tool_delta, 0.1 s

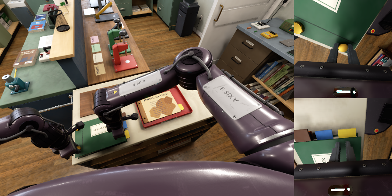R -134 617 210, 0 100 0, 32 0 -95, 13. L -334 611 128, 0 100 0, 63 0 -77, 22. Base. Head -6 55. Camera 663, 0 82 57, 100 0 0

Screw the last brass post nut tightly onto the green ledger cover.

R501501503500500500501 L502499501501501559489 B500500500
